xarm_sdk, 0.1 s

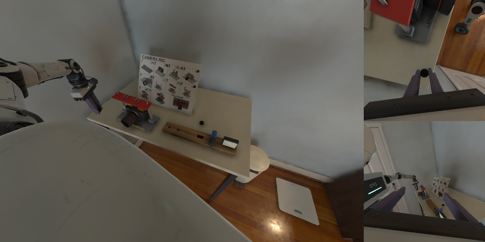R 434 -165 1195, 2 100 -7, 94 -4 -34, 128. L 248 775 864, 0 0 -100, -77 -63 0, 26. Base. Head 38 48. Camera 132 49 1362, 53 41 -74, 62 -79 0
right.set_servo_cartesian([434.0, -165.1, 1194.9, -101.4, -69.5, 9.6])
right.set_gripper_position(850)
left.set_servo_cartesian([248.4, 775.2, 864.3, -179.8, -0.1, -50.7])
left.set_gripper_position(174)
base.move(0.0, 0.0, 0.0)
head.move(38.1, 47.9)

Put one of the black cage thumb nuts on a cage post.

right.set_servo_cartesian([433.9, -165.1, 1194.9, -101.4, -69.5, 9.5])
left.set_servo_cartesian([266.5, 771.6, 878.3, -179.8, -0.1, -50.2])
left.set_gripper_position(0)
base.move(-0.1, 0.0, 0.0)
